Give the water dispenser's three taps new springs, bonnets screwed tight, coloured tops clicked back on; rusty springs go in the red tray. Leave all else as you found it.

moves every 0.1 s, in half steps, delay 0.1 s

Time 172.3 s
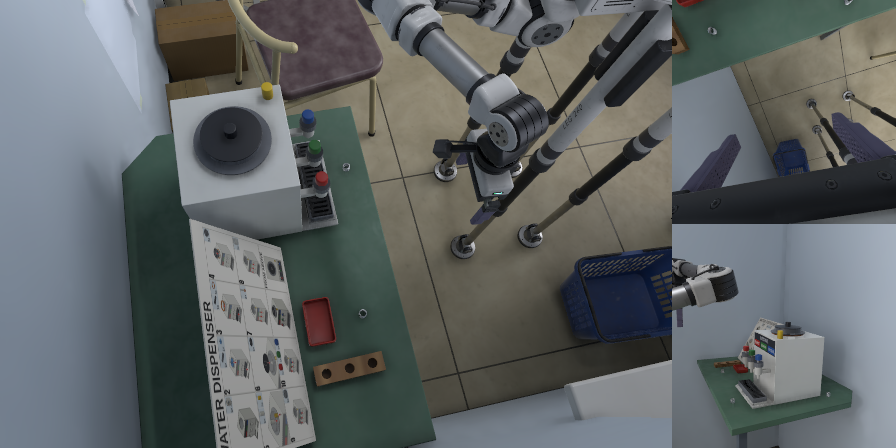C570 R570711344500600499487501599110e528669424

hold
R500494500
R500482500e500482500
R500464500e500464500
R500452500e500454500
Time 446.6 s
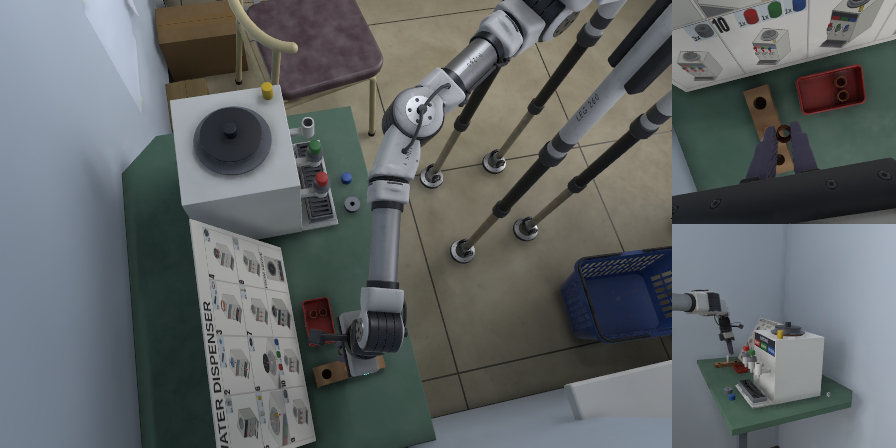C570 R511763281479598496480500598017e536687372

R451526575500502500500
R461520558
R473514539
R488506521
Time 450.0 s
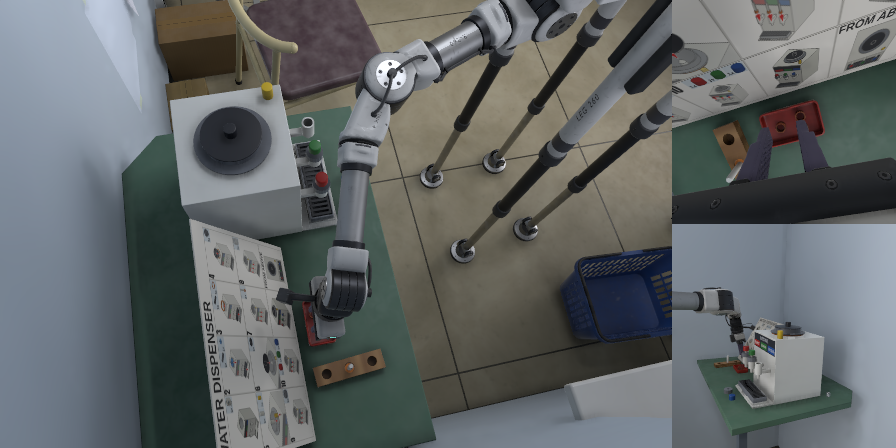C570 R499759293480598495492504600031e527684385

R483474512490534499500
R478470516488534499500
R473466521488536497500
R473464523488536497500
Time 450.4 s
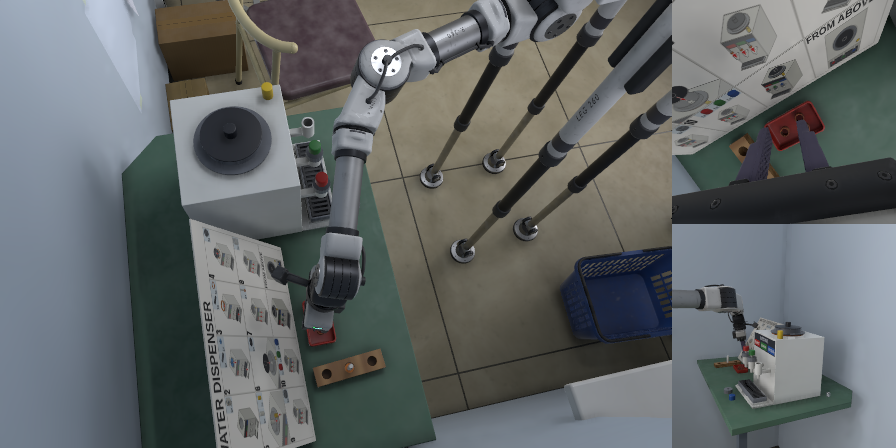C570 R495753296479597491517512598031e524680390

R473462523488536499500
R471462523488538499500
R471464521488538497500
R471464521488536497500
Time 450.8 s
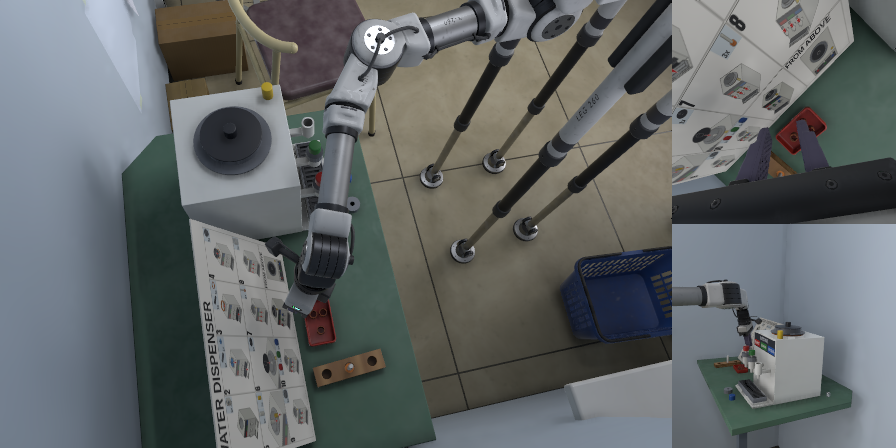C570 R490746300479597489540519590031e522677395

R471462523488536499500
R473462523488536499500e490490531
R471462523488536497500
R471464523488536497500
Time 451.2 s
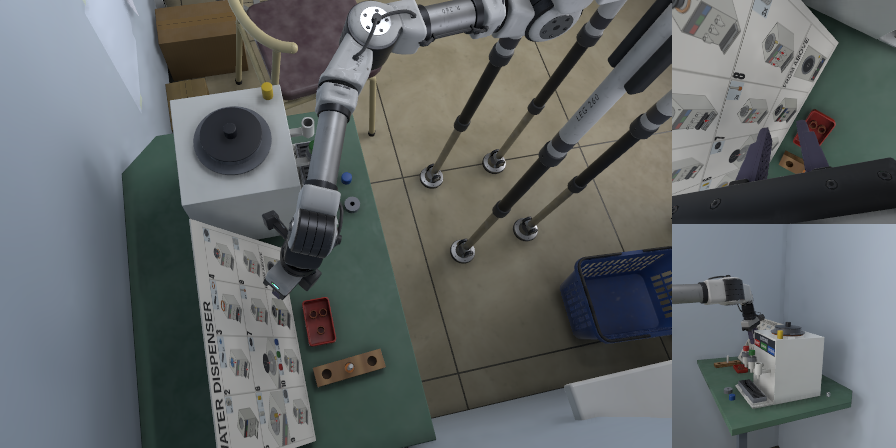C570 R484738305477596486563526574031e519674401

R471462523488538499500
R471462523488538499500
R471462523488536497500
R471464523488536497500
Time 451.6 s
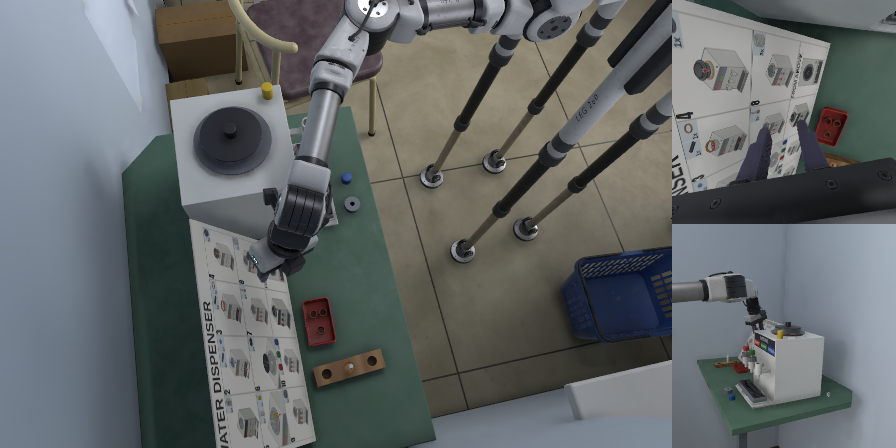C570 R478730310475595484581530551031e518671407

R471464523488536499500
R471466523490536499500
R471468523490536499500
R471472521488536499500
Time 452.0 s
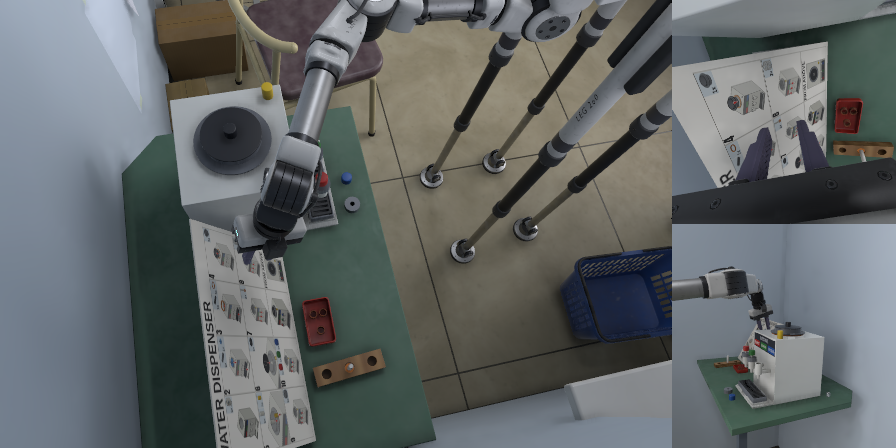C570 R471722315472594483592531522031e518667412

R471474523488536499500
R471476525488536497500
R469476527488536497500
R465478528488536499500
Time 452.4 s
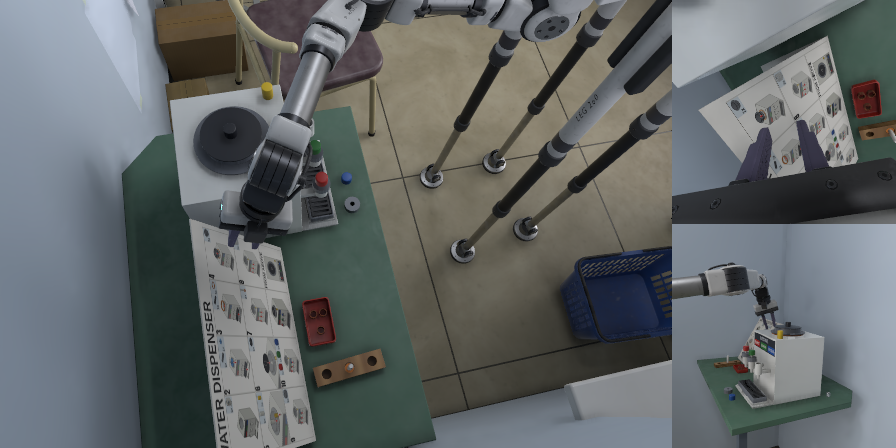C570 R465716320469593482595530494031e517665415

R462478532488536499500
R462480532488536499500
R460482534488536499500
R460486534488536497500
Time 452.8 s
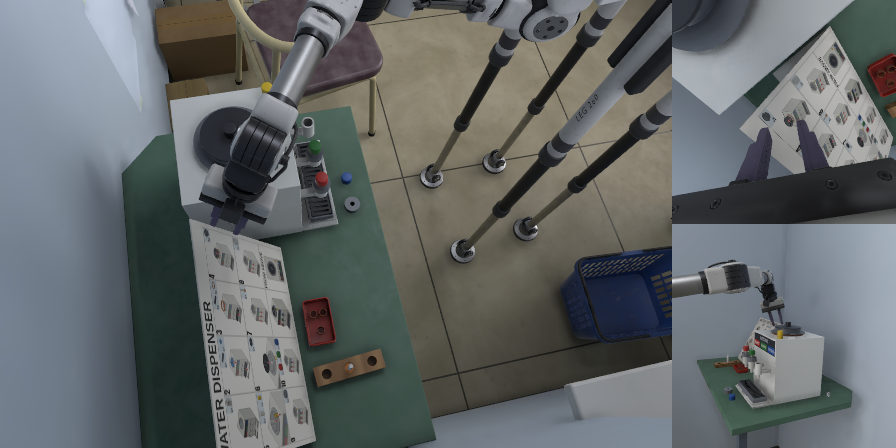C570 R457712327466592483590527467031e517663419

R460488534488536497500
R460490534490536499500
R460490534490536499500
R460490534488538499500
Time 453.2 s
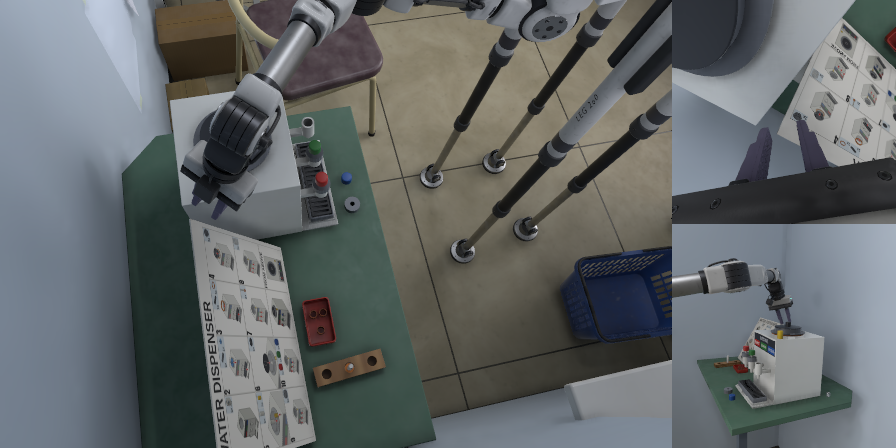C570 R448709334463592485578522442031e517663421

R460492534488538499500
R460492534488536499500
R462492534488536497500
R462490534488536497500
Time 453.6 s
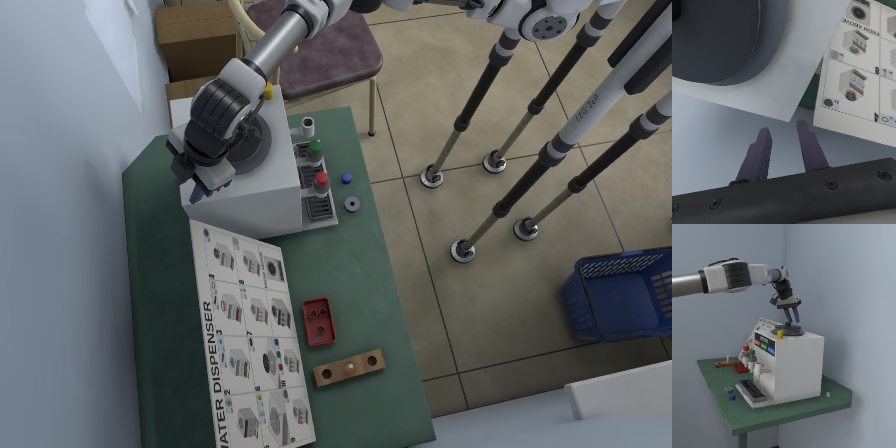C570 R441707341461591486562515423031e517663422

R462490534488536499500
R460492534488538499500
R460492534488536499500
R464492530490532499500
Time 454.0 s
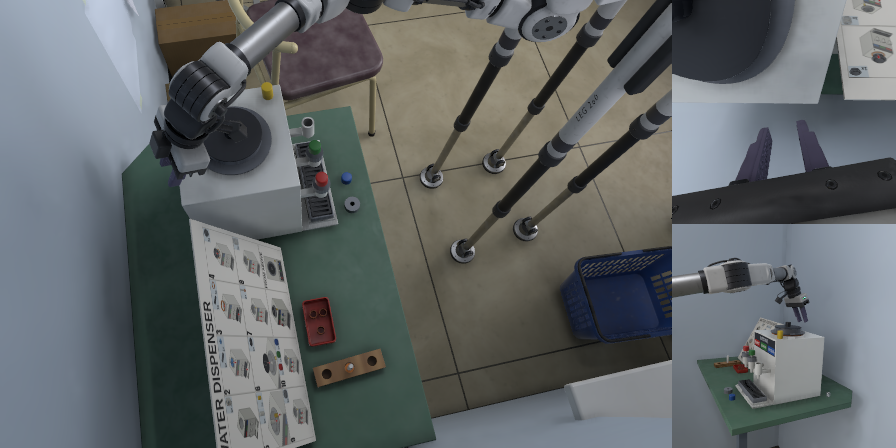C570 R431705349459591489536505407031e517663420

R471492527492528499500
R484496514496518500500
R496500504498506500500
R500500500
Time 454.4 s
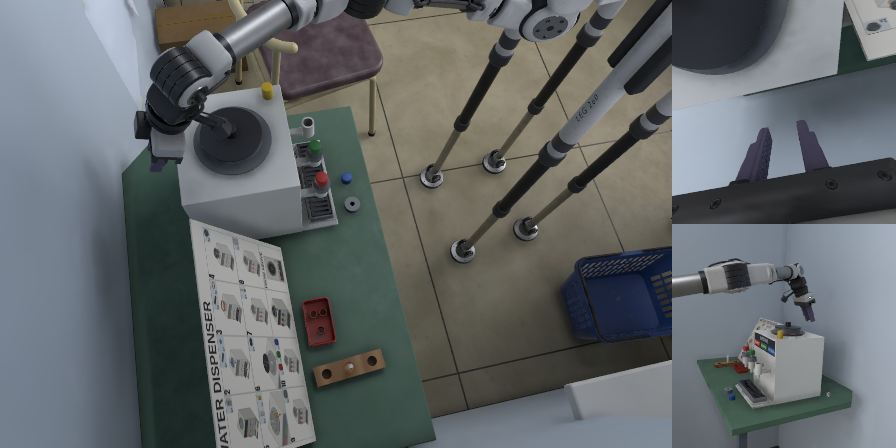C570 R426704353459591491521500402031e517663419

hold
R502500502500500498500
R510500515499508492500
R518500532496518485500
